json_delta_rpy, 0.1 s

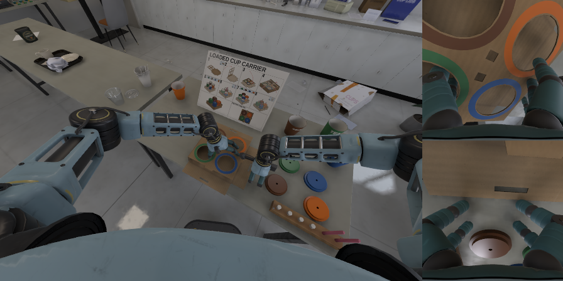R 372 -175 10, -3 -7 -100, 94 -34 -1, 64, tips 18 -40 123, 19 40 124, -19 40 124, -19 -40 123. L 451 -20 36, 5 -32 -95, 12 -94 33, 112, tips 19 66 131, 19 -69 130, -19 -67 131, -19 66 131. Base. Head 6 56. Camera 120 3 631, 55 6 -83, 10 -100 0

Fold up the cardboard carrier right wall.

{"right": {"position": {"x": -0.5, "y": 1.8, "z": 2.0}, "rotation": {"roll": -0.5, "pitch": -1.6, "yaw": -1.2}, "grip": 0.58}, "left": {"grip": 0.93, "index": {"index_x": 0.0, "index_y": 2.0, "index_z": -0.4}}, "base": {"forward": 0.1, "left": 0.1, "turn_left": 0.1}}
